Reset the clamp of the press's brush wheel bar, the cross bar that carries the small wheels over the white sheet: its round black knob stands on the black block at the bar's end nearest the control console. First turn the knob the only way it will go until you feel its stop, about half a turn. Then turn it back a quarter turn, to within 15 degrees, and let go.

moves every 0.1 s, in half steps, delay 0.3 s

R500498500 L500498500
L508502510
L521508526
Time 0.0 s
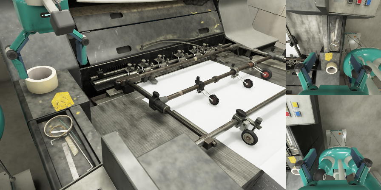C539 R402556273500600500418500443096e336523289 L466555338500600500418500443096e409515378

L535516543
L547524559498500498500
L558532571496500498500
L564536575496500496494
L566540577496500494500
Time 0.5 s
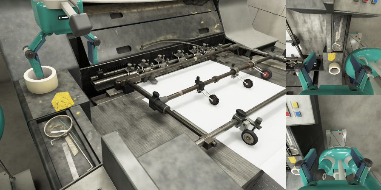C539 R402556272500600500418500443096e337523289 L473559346500600499418500443096e410516379

L564544577496500494485
L564546577496500494500
L564548577494500494490
L562550575494500494500
L562552575494500494487
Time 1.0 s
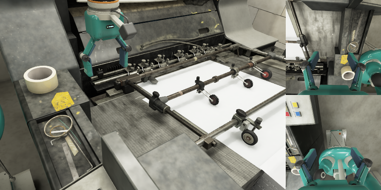C539 R402556272500600500418500443096e337523289 L490570367504600494418500443081e417519381

L562556573494500494500
L562558571496500496493
L560560569496500496500
L560564567
L555564561498500496500
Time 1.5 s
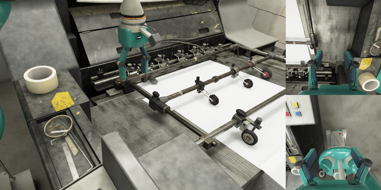C539 R402556272500600500418500443096e337523289 L507586388507599488418499443060e431530386

L549562551
L541554539
L533546529
L522534519
L514524512
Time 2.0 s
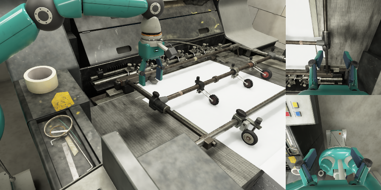C539 R402556273500600500418500443096e337523289 L521603403509599486417499444060e446551392

L508512506
hold
L500498502
hold
hold
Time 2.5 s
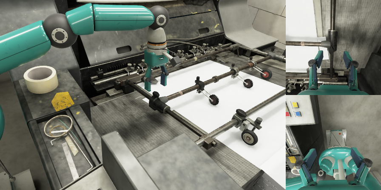C539 R402556272500600500418500443096e337523289 L524609406509599486417500444060e450560394

hold
L500496500
L500494500
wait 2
L500500502500500500490
L502508504
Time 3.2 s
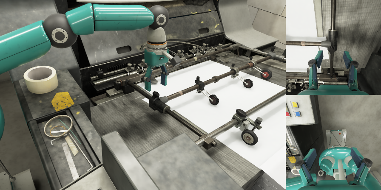C539 R402556272500600500418500443096e337523289 L524609406510599486417500443060e450560394

L502520506500500500480
L504530506
L504532506500500500481
L504528502
L502522500500500500496
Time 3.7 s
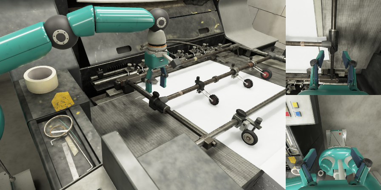C539 R402556272500600500418500443096e337523289 L525613407509599486417500444042e451561394

L500514498
L502506500
hold
hold
hold
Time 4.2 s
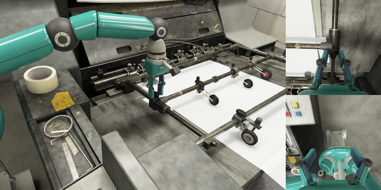C539 R402556272500600500418500443096e337523289 L526619407509599486417500444031e451563395

L498498500500500500469
hold
hold
hold
hold
hold
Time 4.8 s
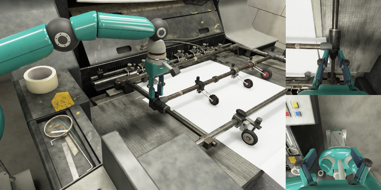C539 R402556272500600500418500443096e337523289 L526619407509599486417500444021e451562395

hold
hold
hold
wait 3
L498498500498484502500
L498498500496466504500
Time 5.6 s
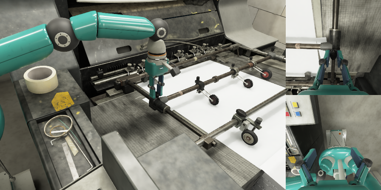C539 R402556272500600500418500443096e337523289 L526619407509599486417500444021e451562395

L498498500494444508500
L498498500492424510500
L496498500492410512500
L496498500490400514500
L496498500490396516500
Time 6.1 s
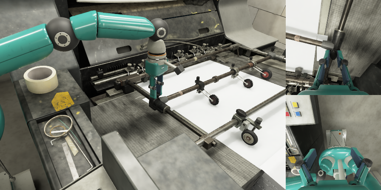C539 R402556273500600500418500443096e337523289 L526619407510599486444494417021e451562395

L496498500490396516500
L496498500490396516500
L496498498490396516500
L496498498490398516500
L496498498490398514500
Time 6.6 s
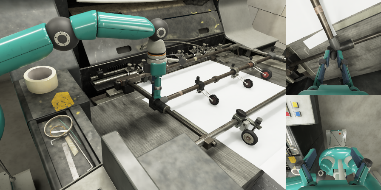C539 R402556273500600500418500443096e337523289 L526619407510599486535484408021e451562395

L496498498490398514500
L498498498488398516500
L498498498488396514500
L498496498490398514500
L498496498490410512500
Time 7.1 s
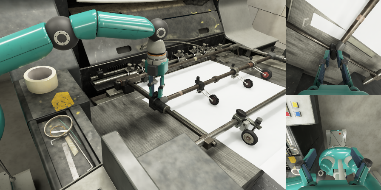C539 R402556273500600500418500443096e337523289 L526619408510599486597487478021e451562395

L498496498492424510500
L498496498494442508500
L498496498496458506500
L498496498496470504500
L498496498498480502500
